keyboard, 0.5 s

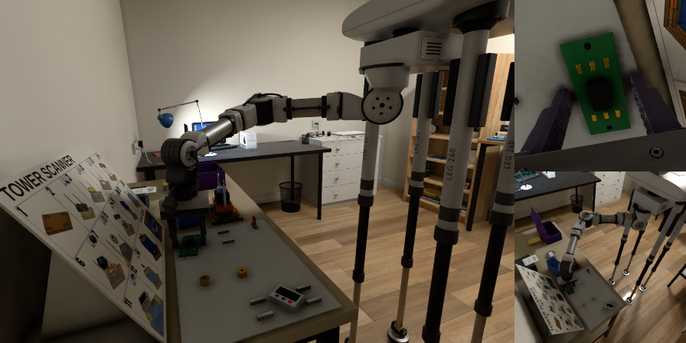R -179 322 590, 0 100 1, -99 0 -16, 58. Base. Camera 1160, -1 24 97, 100 3 0

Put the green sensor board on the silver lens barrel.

> x16
